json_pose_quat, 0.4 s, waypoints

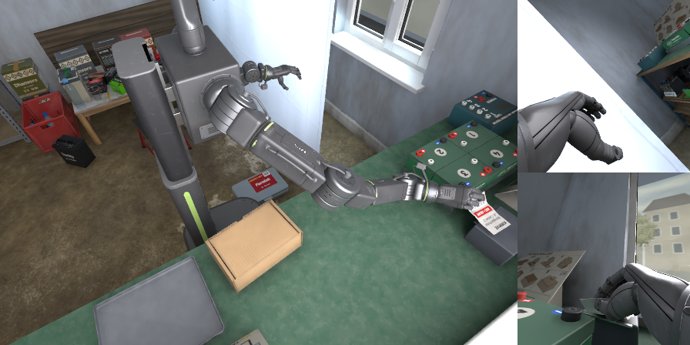R 649 -559 871, 82 -37 -44, 9 -68 73, 0, tips 13 33 103, 19 41 104, 7 42 104, -8 35 51, -18 33 46. L 480 239 858, 57 -8 -82, -81 12 -57, 58, tips 13 -4 104, 17 -75 106, 3 -75 105, -10 -75 102, -23 -77 91. Base. Camera -81 -793 1616, 21 62 -75, 91 -41 -8
{"right": {"position": [0.649, -0.559, 0.871], "rotation": [0.336, 0.820, 0.221, 0.408], "gripper": 0.000, "thumb": [0.013, 0.033, 0.103], "index": [0.019, 0.041, 0.104], "middle": [0.007, 0.042, 0.104], "ring": [-0.008, 0.035, 0.051], "little": [-0.018, 0.033, 0.046]}, "left": {"position": [0.480, 0.239, 0.858], "rotation": [0.197, -0.624, 0.721, -0.227], "gripper": 0.058, "thumb": [0.013, -0.004, 0.104], "index": [0.017, -0.075, 0.106], "middle": [0.003, -0.075, 0.105], "ring": [-0.010, -0.075, 0.102], "little": [-0.023, -0.077, 0.091]}, "base": [0.000, 0.000, 0.000]}

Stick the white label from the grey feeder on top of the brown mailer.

{"right": {"position": [0.631, -0.524, 0.925], "rotation": [0.345, 0.816, 0.224, 0.407], "thumb": [0.015, 0.047, 0.097], "index": [0.017, 0.031, 0.099], "middle": [0.004, 0.035, 0.100], "ring": [-0.008, 0.035, 0.048], "little": [-0.018, 0.035, 0.044]}, "left": {"position": [0.481, 0.239, 0.858], "thumb": [0.013, -0.005, 0.104], "index": [0.018, -0.075, 0.105], "little": [-0.023, -0.077, 0.092]}}
